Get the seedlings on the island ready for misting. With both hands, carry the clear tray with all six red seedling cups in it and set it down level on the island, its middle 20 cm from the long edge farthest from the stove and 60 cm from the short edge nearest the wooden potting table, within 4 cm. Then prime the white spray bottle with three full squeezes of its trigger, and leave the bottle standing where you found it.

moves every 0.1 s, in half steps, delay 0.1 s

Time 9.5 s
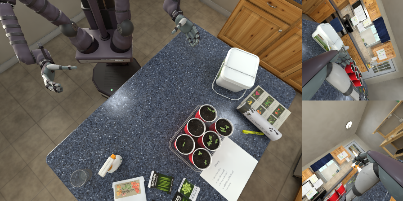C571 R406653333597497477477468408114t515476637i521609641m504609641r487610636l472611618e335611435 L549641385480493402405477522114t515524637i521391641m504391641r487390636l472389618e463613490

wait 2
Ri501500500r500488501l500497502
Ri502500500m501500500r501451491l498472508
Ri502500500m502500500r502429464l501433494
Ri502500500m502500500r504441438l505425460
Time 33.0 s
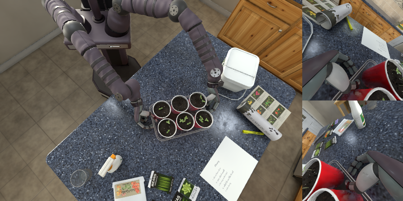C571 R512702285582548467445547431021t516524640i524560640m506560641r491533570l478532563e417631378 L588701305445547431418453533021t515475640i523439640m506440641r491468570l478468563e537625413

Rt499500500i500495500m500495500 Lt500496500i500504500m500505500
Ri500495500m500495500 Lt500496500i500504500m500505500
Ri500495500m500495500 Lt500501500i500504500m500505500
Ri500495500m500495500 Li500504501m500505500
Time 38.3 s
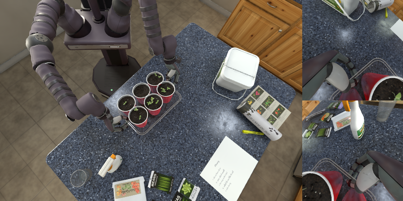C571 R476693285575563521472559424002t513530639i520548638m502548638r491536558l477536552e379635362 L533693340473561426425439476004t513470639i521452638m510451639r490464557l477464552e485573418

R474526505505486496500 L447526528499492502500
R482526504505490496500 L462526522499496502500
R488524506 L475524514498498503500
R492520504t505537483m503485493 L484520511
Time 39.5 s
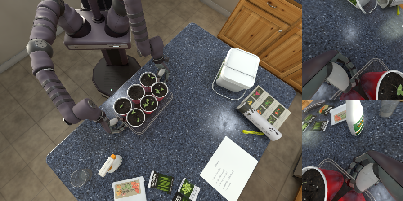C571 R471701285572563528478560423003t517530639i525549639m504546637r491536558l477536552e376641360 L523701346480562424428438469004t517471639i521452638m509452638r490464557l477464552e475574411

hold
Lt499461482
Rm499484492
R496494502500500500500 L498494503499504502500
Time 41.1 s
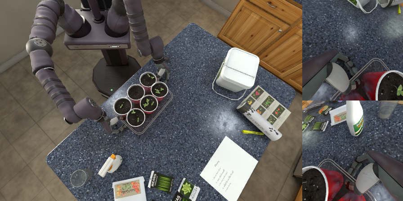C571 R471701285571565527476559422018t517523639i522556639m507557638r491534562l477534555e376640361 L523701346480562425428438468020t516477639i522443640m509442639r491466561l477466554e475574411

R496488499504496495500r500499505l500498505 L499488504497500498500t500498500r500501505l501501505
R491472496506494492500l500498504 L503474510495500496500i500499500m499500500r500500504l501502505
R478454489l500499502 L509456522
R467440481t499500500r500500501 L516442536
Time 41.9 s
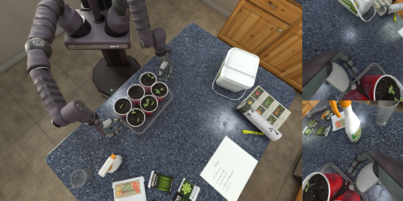C571 R465691281573561531480561423020t515524640i523559640m506560640r491532570l477532562e375639360 L526690352480561423427439470020t515476639i523441640m506441640r491468570l478469563e474568424

R483480493 L505480516
L503488510
hold
hold
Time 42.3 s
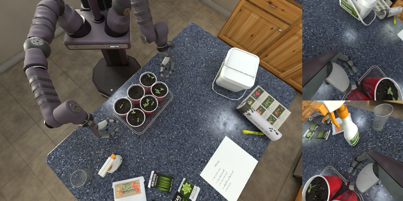C571 R462686279573561530481561423021t515524640i523559640m506560640r491532570l477532563e375639361 L528686355480561423427439470020t515476639i523441640m506441640r491468570l478469563e473567429

R498496503
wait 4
L499498502
hold
hold
R477492511500502500500t500498500i500503500m500502500e470494497 L502480494500504493500t500503500i500497500m500497500
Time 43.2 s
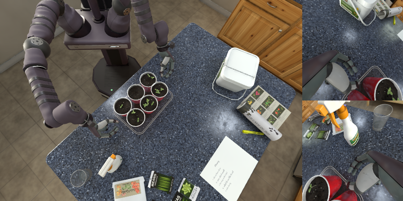C571 R462686279573561530481561423021t515524640i523559640m506560640r491532570l477532563e375638361 L528686355480561423427439470020t515476639i523441640m506441640r491468570l478469563e474567429

R455484521503506500500t500486500i500515500m500514500e432474502 L508460486501510486500t500515500i500485500m500485500
R421474536503510500500t500476500i500525500m500524500 L513434472501518476500t500526500i500473500m500474500
R399468550506512499500 L517416463498524469500t500533500i500468501m500471501
R384464556506514499500i500511500 L519406457499528464500t500530499i500467500m500466500
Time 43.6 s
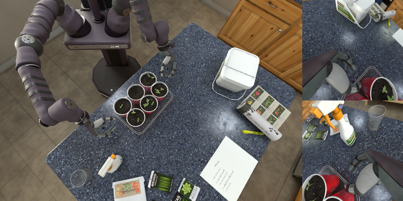C571 R456684282574561529478562425047t515511640i524574640m506573641r491532570l477532563e365634361 L529681353481563424422444473049t515490640i523426640m506426640r491468570l478469563e470566429

R379462560506516499500 L519402454498530462500t500521498i500477500m500476500
R376462560506516499500 L514406451500530460500t500512498
R377464563506516499500 L506410448501530461500
R377464563503518500500e391432574 L499416444502530460500m500499500
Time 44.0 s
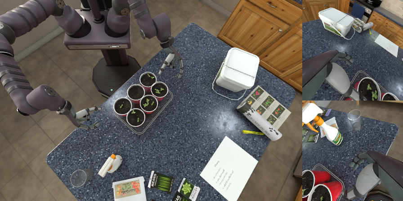C571 R437679291577560523472564428069t515500640i524585640m506584640r491532570l477532563e342622368 L533666346482566427408462488114t515522638i523392641m507393641r491468570l478469563e462565432

R377462566503520500500e400428585 L490420443504530461500
R379462567500520500500 L484426441504530461500
R379464567499522502500 L476430438506528462500
R380464568499524502500 L470438436507528460500
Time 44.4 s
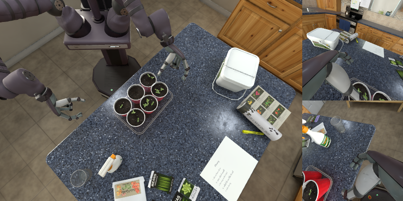C571 R416673301579559514464565433070t515500640i524585640m506584640r491532570l477532563e324610382 L532653336485572432401484504114t515523638i523392641m507392641r491468570l478469563e454566430

R382464569499524502500 L466442435507528460500
R385466569496524502500 L461448434507528460500
R391468567496524502500 L459454435507528460500
R405472559496520502500e482440609 L455460432508528462500
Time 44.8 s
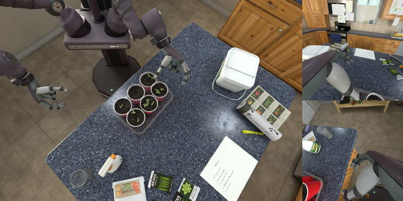C571 R396667311580560502454563438070t515500640i524585640m506584640r491532570l477532563e312598401 L527643325492577437402506521114t515523638i523392641m507392641r491468570l478469563e446569426

R422476549499518502500e486458589 L453466433508528462500
R441482536499512502500e487476565 L448470429508528462500
R458486526499508502500e487490545 L445474430507528460500
R475492517500504500500e491498526 L442478430507528460500
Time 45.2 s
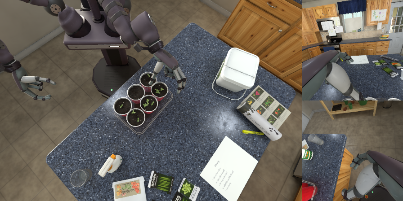C571 R382663319579561491446561442070t515500640i524585640m506584640r491532570l477532563e309590418 L519637313500582442411526537114t515523638i523392641m507392641r491468570l478469563e437573421

R490494510500502500500e494500511 L439484431508528462500
L438488429510528460500
L438490429510528460500
L435494430507528460500
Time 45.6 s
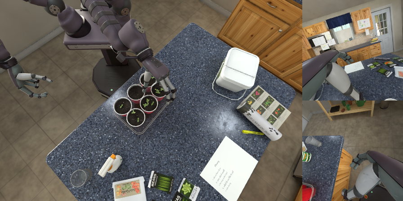C571 R378662321578561490445561443070t515500640i524585640m506584640r491532570l477532563e308589421 L510634301510584446426543552114t515523638i523392641m507392641r491468570l478469563e428579415

L434498431507528460500
L433504433507528460500e446564458
L431506432508528462500e450566460
L430510433508528462500e454570461
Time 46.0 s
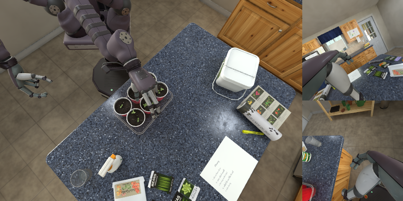C571 R378662321578561490445561443070t515500640i524585640m506584640r491532570l477532563e308589421 L499634289521583448448555565114t515523638i523392641m507392641r491468570l478469563e420588408

L431514435508528462500e458570462
L429516435507530460500e462570464
L427518437506530462500e464572464
L427524437506530462500
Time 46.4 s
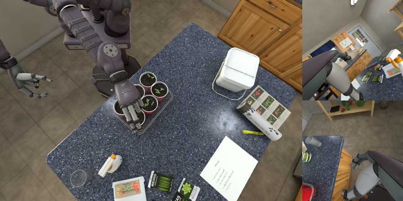C571 R378662321578561490445561443070t515500640i524585640m506584640r491532570l477532563e308589422 L487636278531579448473560575114t515523638i523392641m507392641r491468570l478469563e413599402

L426526438507528463500
L426530438508528462500
L425530440508530462500
L425532440507530460500
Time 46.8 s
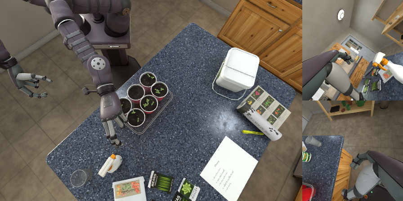C571 R378662321578561490445561443070t515500640i524585640m506584640r491532570l477532563e308589421 L475640266540574445499560580114t515523638i523392641m507392641r491468570l478469563e408611397

L427532441506530462500
L427532441506530462500e495572469
L430530443506528465500e501570468
L437528451505524469500e505556474
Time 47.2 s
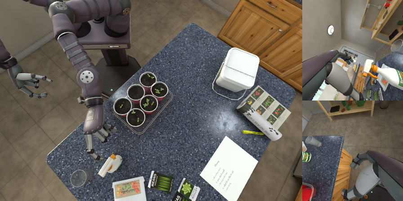C571 R378662321578561490445561443070t515500640i524585640m506584640r491532570l477532563e308589422 L462645256546567441526553581114t515523638i523392641m507392641r491468570l478469563e406622392

L448524459505520474500e508544476
L463516470504516481500e509534482
L475510479502512487500e508524486
L486506489500508493500e506512492
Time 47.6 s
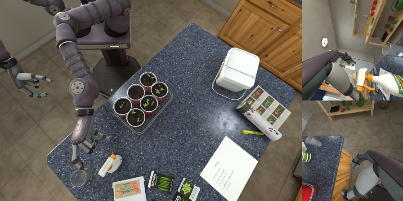C571 R378662321578561490445561443070t515500640i524585640m506584640r491532570l477532563e308589422 L453649248549561437545544578114t515523638i523392641m507392641r491468570l478469563e407630388

Le504506495
hold
hold
hold
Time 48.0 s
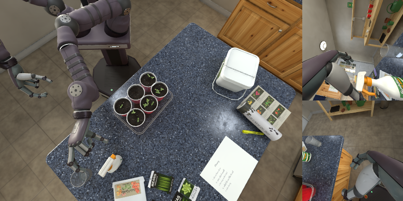C571 R378662321578561490445561443070t515500640i524585640m506584640r491532570l477532563e308589422 L450650246549559436549542576114t515523638i523392641m507392641r491468570l478469563e407632388

hold
R503498502 L505498504
R506498502 L508498503
hold
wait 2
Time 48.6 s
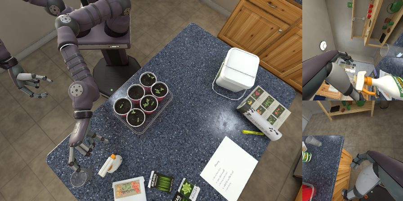C571 R379662321578561490445561443070t515500640i524585640m506584640r491532570l477532563e308589421 L451650246549559436549542576114t515523638i523392641m507392641r491468570l478469563e407632387

hold
L513510489
L525522476500502500500
L537536463
L539540457
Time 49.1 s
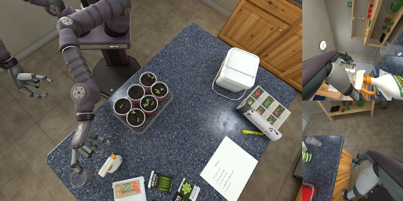C571 R379662321578561490445561443070t515500640i524585640m506584640r491532570l477532563e308589421 L453653243549559436549542576114t515523638i523392641m507392641r491468570l478469563e409633386

L536540457
L534538460
L528532469
L522524477
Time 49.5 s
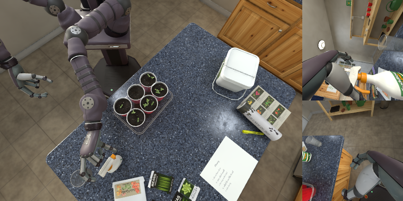C571 R379662321578561490445561443070t515500640i524585640m506584640r491532570l477532563e308589421 L459660236549559436549542576114t515523638i523392641m507392641r491468570l478469563e417638379

L512512487
hold
hold
hold
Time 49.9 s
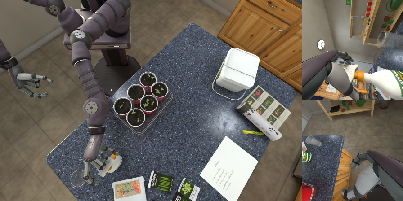C571 R379662321578561490445561443070t515500640i524585640m506584640r491532570l477532563e308589421 L461662233548559436549542576114t515523638i523392641m507392641r491468570l478469563e421641376

L503498502t500496502i500505500m500506500
Lt500490502i500511500m500512500
Lt500489502i500511500m500512500
Lt500488501i500511500m500512500
Lt500500501i500511500m500510500
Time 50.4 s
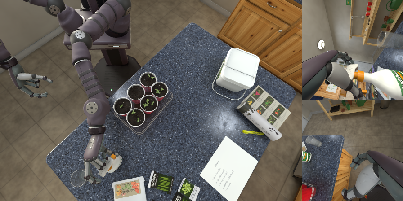C571 R379662321578561490445561443070t515500640i524585640m506584640r491532570l477532563e308589421 L461662233548559436549542576100t515517639i523402641m506403641r491468570l478469563e421641376

Lt500502501i500499500m500499500r500500499l500500499
Lt500498502i500497500m500500499r500500496l500500497
hold
Lt500495501i500502500m500503500r500500496l500500497
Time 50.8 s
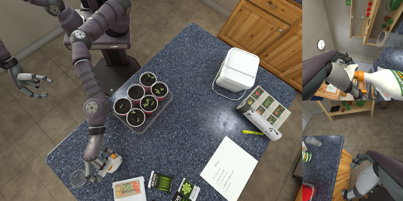C571 R379662321578561490445561443070t515500640i524585640m506584640r491532570l477532563e308589421 L461662233548559436549542576094t515515641i523405641m506406641r491468569l478469561e421641376

Lr500499496l500499497
Ll500499497
Lt500497500i500502500m500502500r500499497l500499497
Lt500496500r500499497l500499497
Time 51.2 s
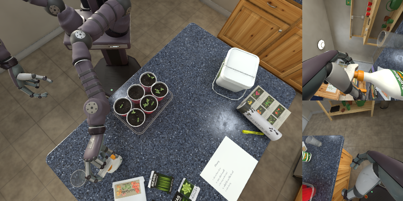C571 R379662321578561490445561443070t515500640i524585640m506584640r491532570l477532563e308589421 L461662233548559436549542576089t515512641i523407641m506408641r491467563l478468557e421641376

hold
Lt500495501i500502500m500503500r500499498l499499498
Lm500504500r500499499l499499499
Li500502500l499499499
Lt500495500
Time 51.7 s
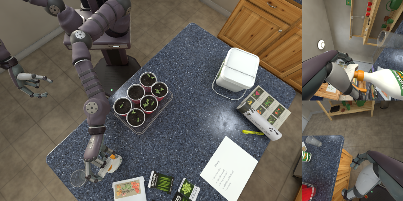C571 R379662321578561490445561443070t515500640i524585640m506584640r491532570l477532563e308589421 L461662233548559436550542576087t515511641i523410641m506409641r491465560l477466554e421641376

hold
Lt500494500
Li500502500m500505500
L503498502500502500500t499493501
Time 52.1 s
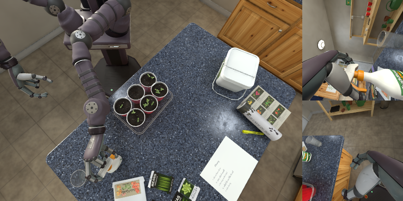C571 R379662321578561490445561443070t515500640i524585640m506584640r491532570l477532563e308589421 L461662233548559436549542576086t516511640i523410641m506409641r491465560l477466553e421641376

L502498504500508500500m500505499
L505498506500514500500
L505498506500522500500
L508498506500530500500
